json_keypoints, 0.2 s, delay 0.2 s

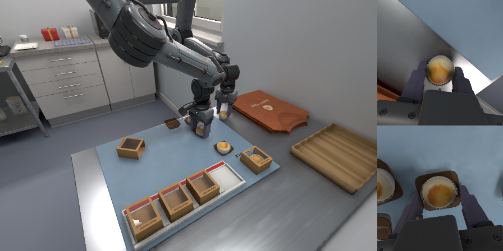R 289 20 35, 0 0 -100, 100 -4 0, 61. L 268 227 29, 0 0 -100, -96 -27 0, 44. Base. Camera 688 -473 532, -55 58 -59, 72 69 1
{"right": {"points": [289.5, 19.7, 155.4, 248.7, 21.6, 35.5, 329.6, 18.7, 35.2]}, "left": {"points": [268.8, 226.8, 148.8, 237.4, 218.1, 28.9, 299.3, 235.4, 28.7]}, "base": [0.0, 0.0, 0.000]}

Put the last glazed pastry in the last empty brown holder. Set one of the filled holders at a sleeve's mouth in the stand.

{"right": {"points": [295.6, -4.3, 204.5, 256.8, 3.8, 84.6, 333.9, -10.9, 84.4]}, "left": {"points": [263.4, 215.3, 204.4, 234.5, 206.3, 84.3, 293.1, 225.5, 84.6]}, "base": [0.1, 0.0, 0.000]}
